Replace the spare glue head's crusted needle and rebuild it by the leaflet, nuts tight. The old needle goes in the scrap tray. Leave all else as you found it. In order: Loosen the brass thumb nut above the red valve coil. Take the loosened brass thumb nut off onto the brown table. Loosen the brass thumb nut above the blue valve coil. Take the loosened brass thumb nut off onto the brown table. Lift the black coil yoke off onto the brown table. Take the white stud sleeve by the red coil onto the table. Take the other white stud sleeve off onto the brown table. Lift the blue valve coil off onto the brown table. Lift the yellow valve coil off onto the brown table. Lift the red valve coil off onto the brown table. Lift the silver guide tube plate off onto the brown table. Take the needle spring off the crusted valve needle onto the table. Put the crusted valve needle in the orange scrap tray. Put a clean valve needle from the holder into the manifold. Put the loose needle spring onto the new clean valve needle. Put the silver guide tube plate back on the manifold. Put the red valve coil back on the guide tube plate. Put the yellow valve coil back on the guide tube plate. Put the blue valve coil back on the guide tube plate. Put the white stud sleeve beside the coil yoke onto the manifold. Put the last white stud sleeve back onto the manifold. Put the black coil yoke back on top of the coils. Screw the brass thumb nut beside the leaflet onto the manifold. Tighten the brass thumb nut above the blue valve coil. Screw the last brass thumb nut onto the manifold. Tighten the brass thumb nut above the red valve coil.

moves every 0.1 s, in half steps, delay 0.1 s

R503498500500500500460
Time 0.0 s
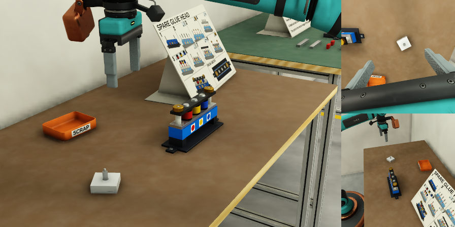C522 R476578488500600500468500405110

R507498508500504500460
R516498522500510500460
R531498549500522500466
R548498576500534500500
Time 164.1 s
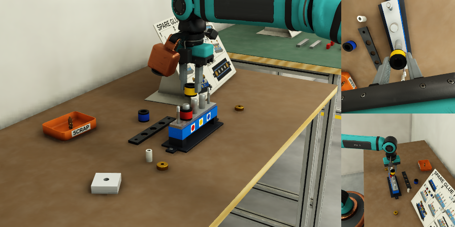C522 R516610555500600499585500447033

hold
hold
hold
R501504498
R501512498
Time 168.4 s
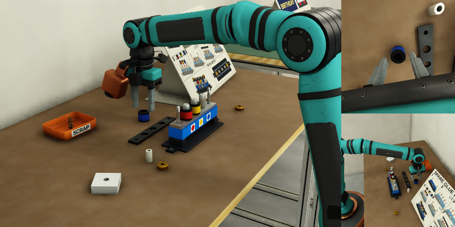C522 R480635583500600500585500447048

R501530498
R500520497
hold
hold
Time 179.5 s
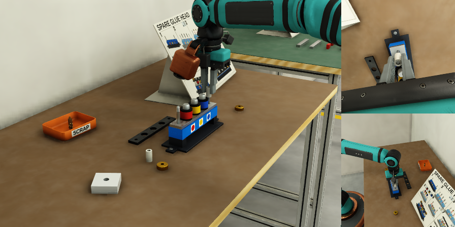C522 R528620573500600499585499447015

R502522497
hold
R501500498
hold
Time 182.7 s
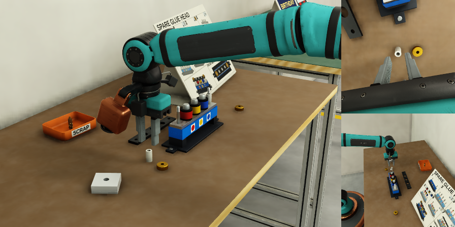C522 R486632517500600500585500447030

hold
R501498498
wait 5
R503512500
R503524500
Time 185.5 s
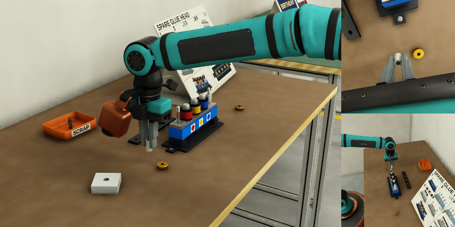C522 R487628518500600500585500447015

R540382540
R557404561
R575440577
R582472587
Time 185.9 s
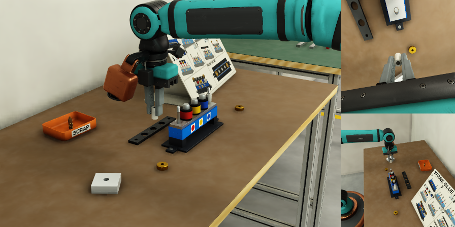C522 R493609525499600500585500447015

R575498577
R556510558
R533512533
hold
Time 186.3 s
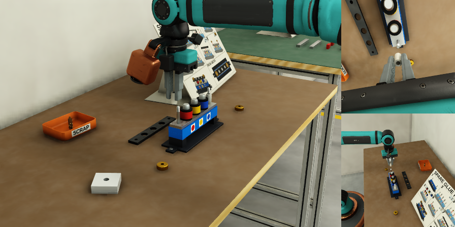C522 R504608537500600499585500447015

hold
hold
hold
R501504498
R501514498
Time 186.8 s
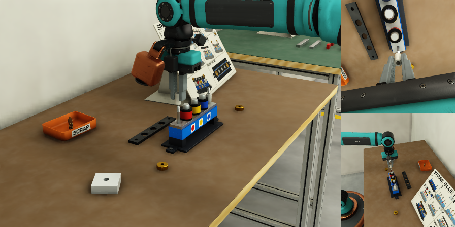C522 R505609538500600500585500447015

R501528498
R501540498
R502552497
R501558498
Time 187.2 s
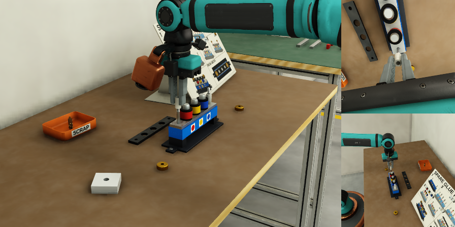C522 R505614538500600500585500447015

R503552500
R503540500
R503522500
R501510498
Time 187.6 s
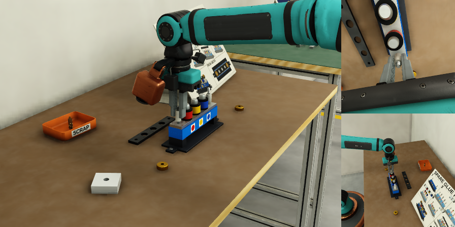C522 R505622538500600500585500447015

hold
hold
R501498498500500500515
hold
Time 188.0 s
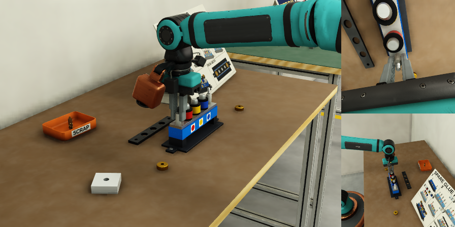C522 R505623538500600500585500447015

hold
hold
R501494498
R501478498
R501456498
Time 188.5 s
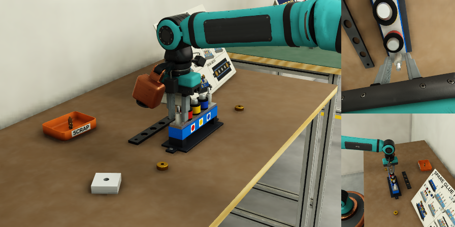C522 R505623538500600500585500447030

R499432502
R493420510
R474428538
R450450570500500500516
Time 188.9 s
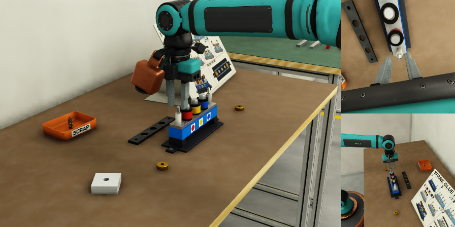C522 R504611539500600500585500447030

R430484595
R423514605
R434554593
R449588574
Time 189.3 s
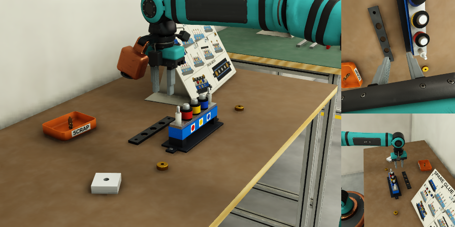C522 R492612556500600499585500447046

R465616549
R478628529
R489612514
R496586505
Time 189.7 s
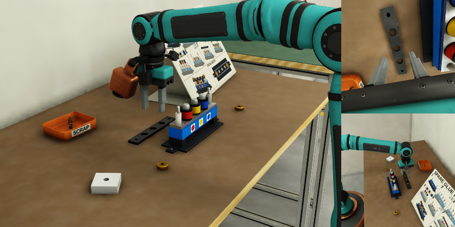C522 R488632563500600499585499447046

R500548500
hold
hold
hold
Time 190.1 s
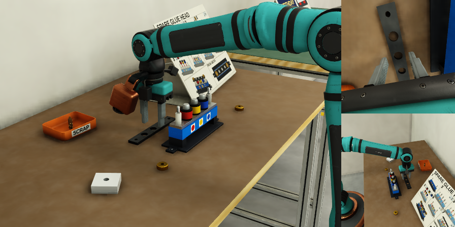C522 R488638563500600500585500447046

hold
R502512497500502500500
R502524497
R501530496
R500522497
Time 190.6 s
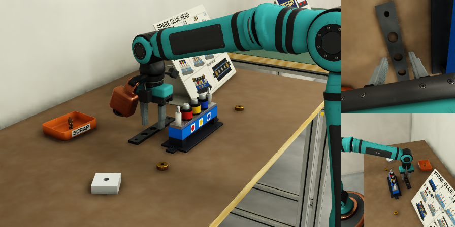C522 R488641563500600500584500446046

hold
R501502498
hold
R501498498500500500460
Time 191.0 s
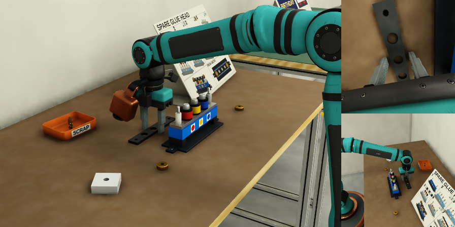C522 R487643563500600500584500446046

R501498498500500500460
R501498498500500500463
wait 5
R501478498
R502454497
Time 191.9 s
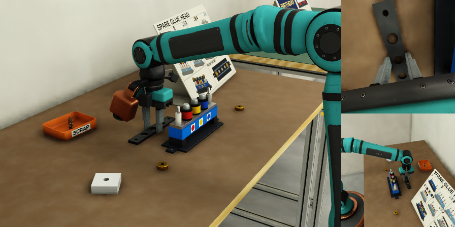C522 R488643563500600500584500446031

R505416496
R509386494
R520366493
R538364489
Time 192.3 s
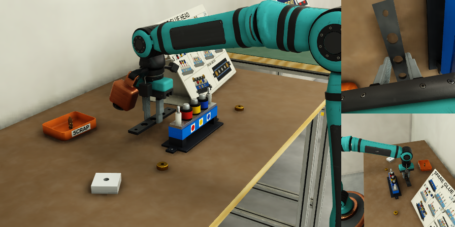C522 R488630563500600500584500446031

R565382484
R591408476
R615444471
R624474469
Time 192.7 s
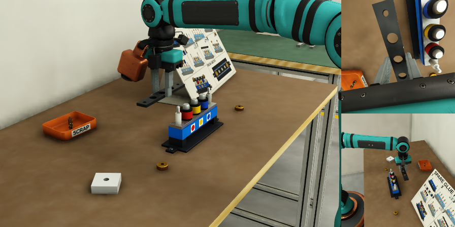C522 R499612560500600499584500446031

R608498474501498498500
R581508479
R545510487
hold
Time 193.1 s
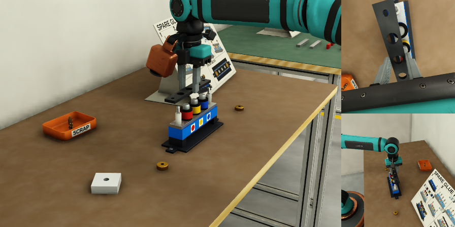C522 R516611556500600500585500447031

hold
hold
hold
R502504497
R502512497
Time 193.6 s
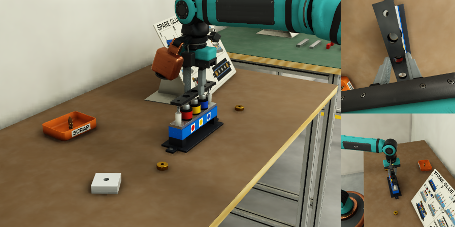C522 R517612556500600500585500447031

R502522497
R501528498
R501528498
R501526498
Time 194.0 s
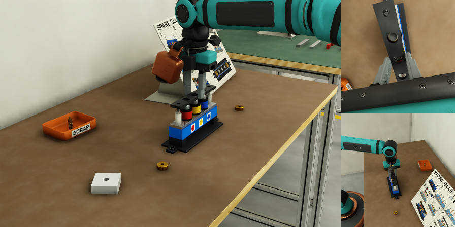C522 R517616556500600500585500447031

hold
R501506498
hold
hold
R501502498500502500500
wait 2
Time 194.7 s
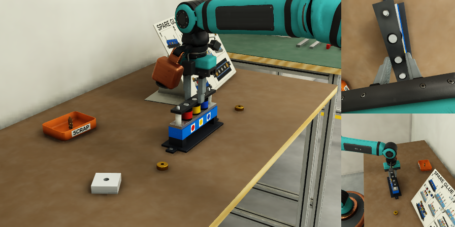C522 R517617556500600500585500447031

R501506498
hold
hold
hold
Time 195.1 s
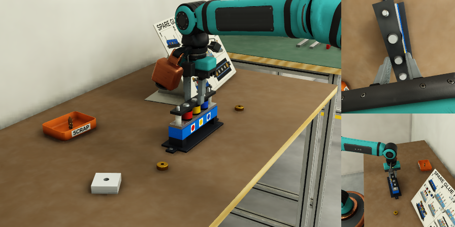C522 R517618556500600500584500446031

R502498497500500500515
hold
hold
hold
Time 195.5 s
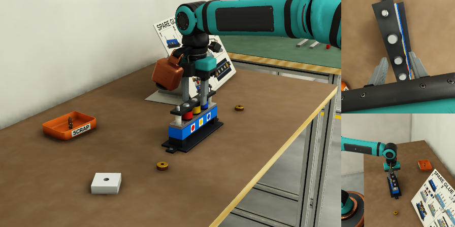C522 R517619556500600500584500446046

R501488498
R501470498
R513456512
R534450538
R559460568500500500496
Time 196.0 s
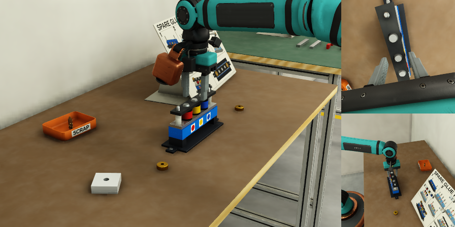C522 R519613558500600500584500446046

R577476591
R590492603
R593502609
R595510610
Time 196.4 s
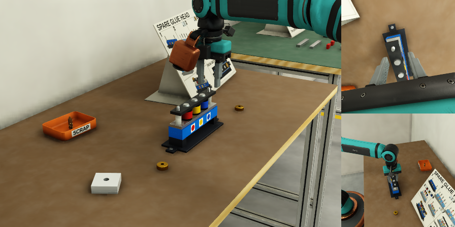C522 R530611571500600500584500446042

R595520610
R591538605
R588556599501498498500
R576578588
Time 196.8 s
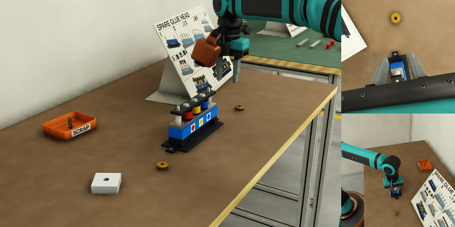C522 R547616591500600499584500446042

R562600570
R544604548
R525594527
R514566511
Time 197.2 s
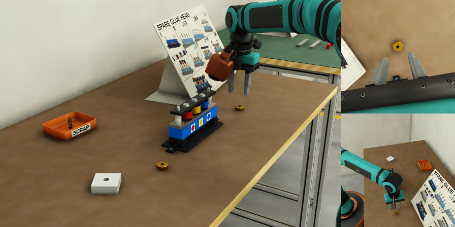C522 R555631601500600499585500447042

R506536502
hold
hold
hold
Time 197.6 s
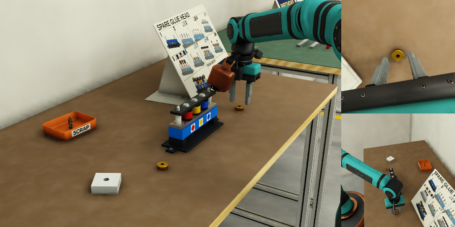C522 R556637602500600500585500447042

R500514497
R500528497
R500534497
R501526498
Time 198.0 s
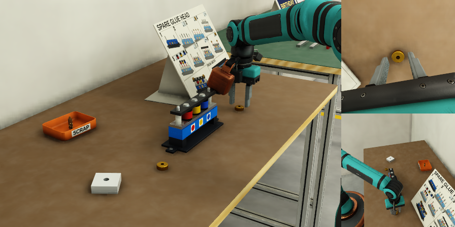C522 R556641602500600500585499447042

hold
hold
hold
R501498496500500500460
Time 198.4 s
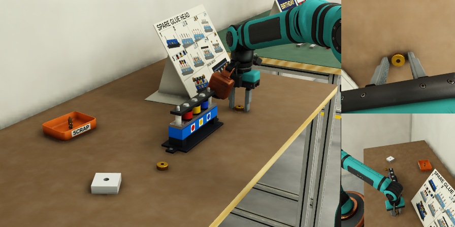C522 R556643602500600500585500447042

R501498496500500500460
R502496497500500500464
R501496498
hold
hold
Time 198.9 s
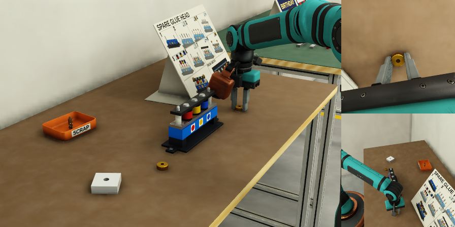C522 R556643602500600500585499447027

R501480498
R500458497
R499420494502498501500
R493392490502494501500
R485374481500486500500
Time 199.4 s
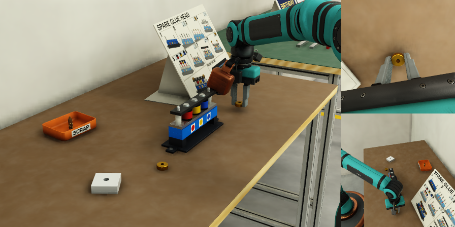C522 R556635602500600500585500447027

R475372471500476500500
R458386453500462500500
R441404435500448500500
R424436418500434500500
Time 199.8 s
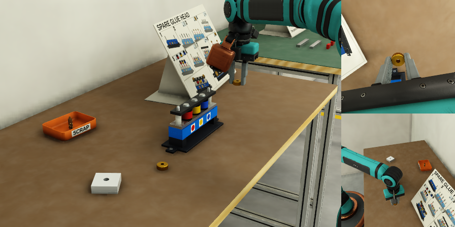C522 R551616597500600500592500461027

R416462409500424500500
R413486403499422502500
R415498407497424500500
R431506422497438500500
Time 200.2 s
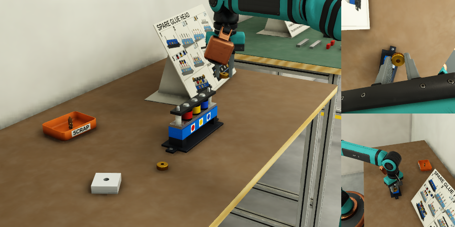C522 R539610584500600501600500496027

R451512445500456500500
R474508468500476500500
R489504484
R498500493499496502500
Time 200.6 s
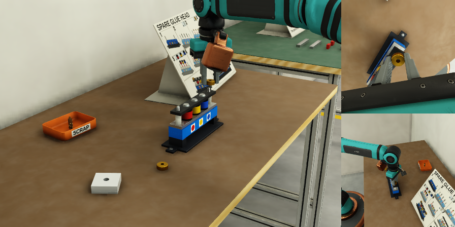C522 R529611574500600500597499525027

hold
hold
hold
R501502498
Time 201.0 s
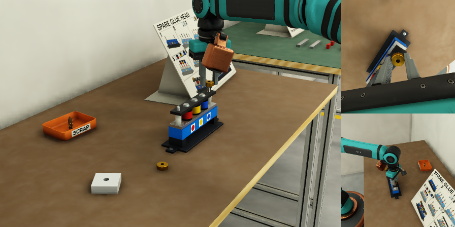C522 R528612573500600500596500527027

R501510498
R501516498
R501518498
R501512498
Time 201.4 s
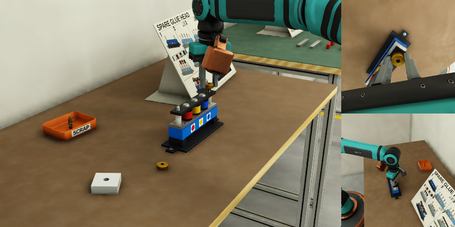C522 R528614574500600500596500527027

hold
hold
hold
R502498497500546500500
R502498497500590500500
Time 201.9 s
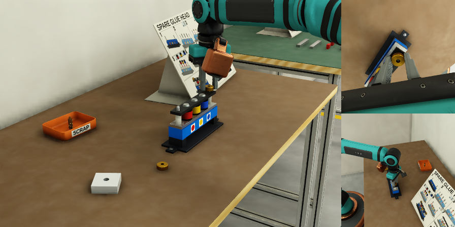C522 R528615573500600500596500527027

R502498497500628500500
R502498497500638500500
R502498497500642500500
R502498497500642500500
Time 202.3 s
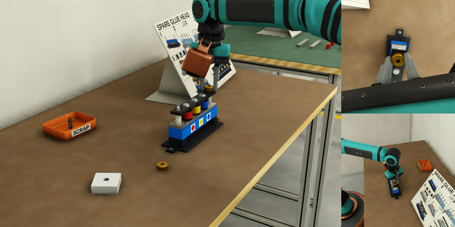C522 R529615573500600500592500460027

R502498497500642500500
R501498498500642500500
R501498498500642500500
R501498498500642500500
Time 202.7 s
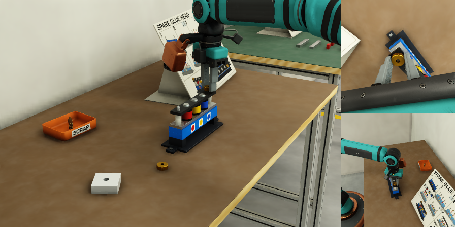C522 R529615573500600500543500410027

R501498498500642500500
R501498498500642500500
R501498498500642500500
R501498498500642500500
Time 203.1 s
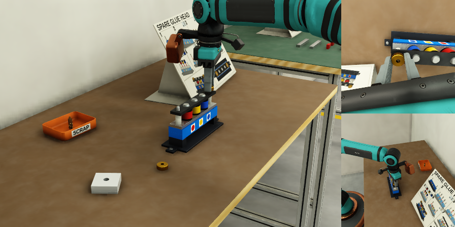C522 R529615573500600500454500411027

R501498498500642500500
R501498498500642500500
R501498498500642500500
R501498498500642500500
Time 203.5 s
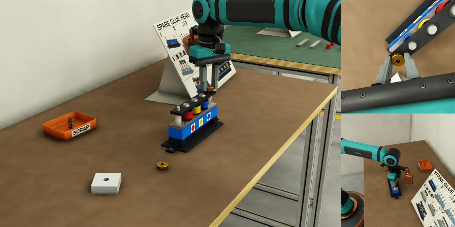C522 R528615573500600500404500473027

R501498498500642500500
R501498498500642500500
R501498498500642500500
R501498498500642500500
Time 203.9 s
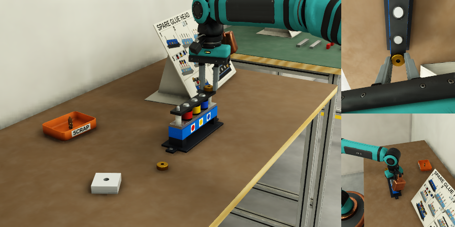C522 R528615573500600500414500551027

R501498498500640500500
R501498498500640500500
R501498498500642500500
R502498497500642500500
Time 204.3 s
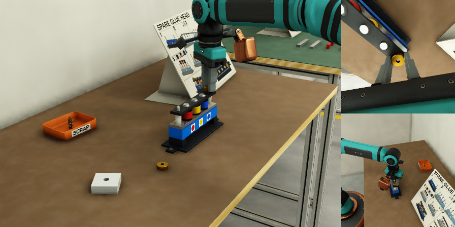C522 R528615573500600500468500595027

R502498497500642500500
R502498497500642500500
R502498497500622500500
R502498497500578500500
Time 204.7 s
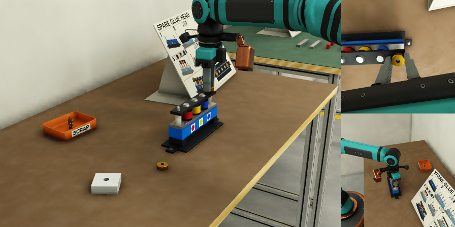C522 R528615573500600500547500588027

R502496497500536500500
hold
hold
hold
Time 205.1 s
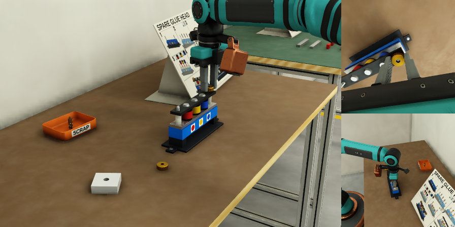C522 R528615573500600500575500567027

R502498497500500500510
R502498497500500500508
R501498498500494500500
R501498498500458500500
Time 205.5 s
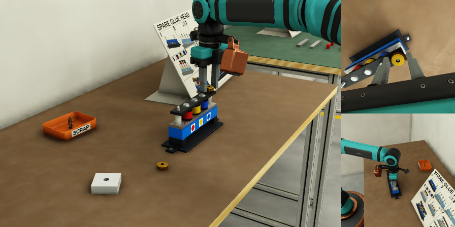C522 R529615573500600500575500566035

R501496498500414500500
R502496497500378500500
R500496497500362500500
R500498497502358501500
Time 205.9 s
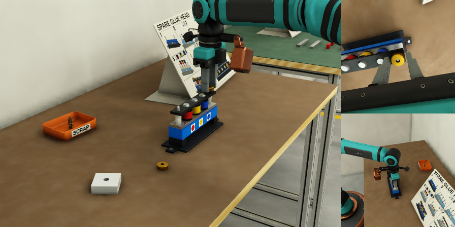C522 R529615573500600499536500593035

R500498497502358501500
R502498497502358501500
R502496497500358500500
R501498498501358498500
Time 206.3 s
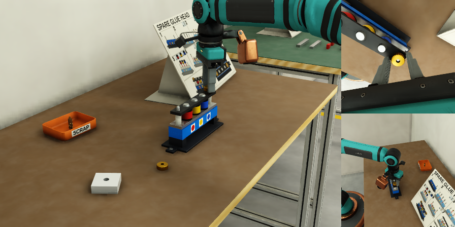C522 R529615573500600500457500590035

R501498498500358500500
R501498498502358501500
R502496497502358501500
R502496497502358501500
